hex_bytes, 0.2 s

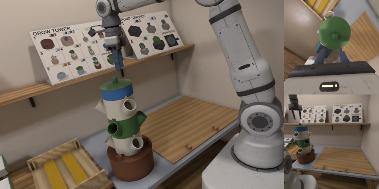R -120 165 795, -1 100 0, 12 0 99, 43. Camera 698, -6 36 93, 99 16 0

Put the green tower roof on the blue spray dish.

5E470F73F8008008009BE
